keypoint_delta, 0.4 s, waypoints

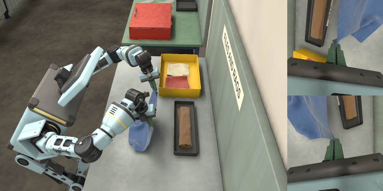R 10 1051 996, 34 94 9, 94 -33 -13, 2. L 39 1061 1285, 31 94 -16, -95 32 4, 2. Base. Camera 1276, -2 65 76, 100 3 0

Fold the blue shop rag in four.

R501458499506498500497501501 L492462501524493499515493500 B500500500
